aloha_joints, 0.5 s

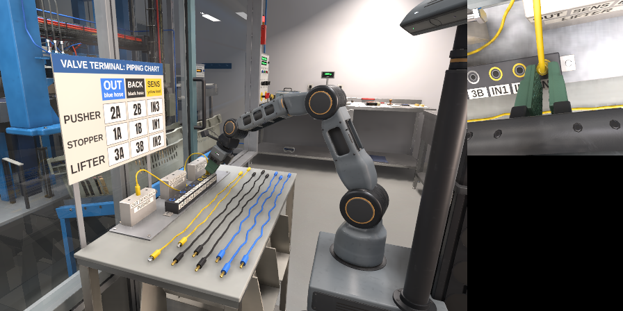R joints 15 20 96 15 35 -27, 599 -118 69, 52 1 -85, 3 -100 0, 11. Torso joints 298. Base. Camera 139 861 408, 34 -90 -26, -93 -36 1
[0.267, 0.347, 1.680, 0.270, 0.603, -0.476, 0.12, 0.298, 0.000, 0.000, 0.000]

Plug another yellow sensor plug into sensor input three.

[0.265, 0.352, 1.668, 0.256, 0.625, -0.462, 0.00, 0.297, 0.000, 0.000, 0.000]
